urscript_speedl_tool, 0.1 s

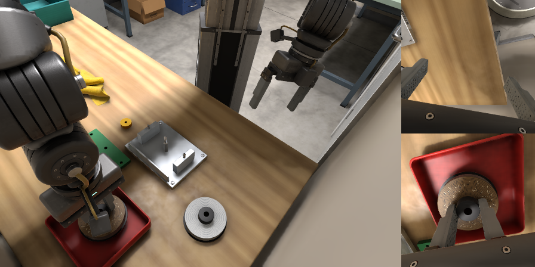R -155 465 183, 0 100 0, -66 0 -75, 31. L 209 397 434, -23 95 -19, 92 28 28, 110. Camera 514, 6 77 64, 100 -8 0

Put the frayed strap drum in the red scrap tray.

speedl(in_tool([-0.002, 0.000, 0.043, 0.01, -0.02, -0.01]), a=5) # right
rq_move(149) # right
speedl(in_tool([0.000, 0.000, 0.000, 0.00, 0.00, 0.00]), a=5) # left
rq_move(0) # left
